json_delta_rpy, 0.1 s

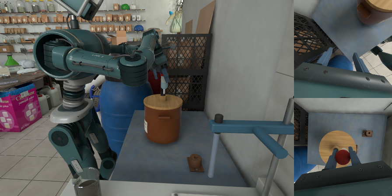R 463 -40 349, 35 9 -93, 24 -97 0, 35. L 392 260 276, 29 2 -96, -82 -50 -26, 65. Base. Camera 394 -862 542, -3 94 -33, 100 3 -1

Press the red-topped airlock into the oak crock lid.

{"right": {"position": {"x": -5.8, "y": 10.1, "z": 1.1}, "rotation": {"roll": -0.2, "pitch": -0.2, "yaw": 0.0}, "grip": 0.00}}
